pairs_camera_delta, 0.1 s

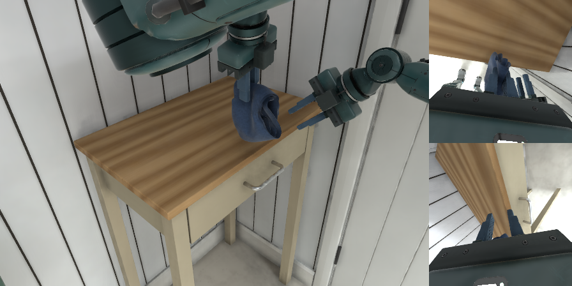R 192 -59 718, -59 38 71, 47 88 -9, 30. L 66 -100 618, 9 66 75, 66 -60 45, 13. Base. Camera 1192, -3 -84 -54

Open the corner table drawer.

R: position x=-1 y=+0 z=+2 rotation rx=-0.1 ry=+0.0 rz=+0.0 | L: position x=-1 y=+0 z=+2 rotation rx=-0.1 ry=+0.2 rz=+0.0 grip=-6 | base forward=-18 left=+4 turn_left=-0.4
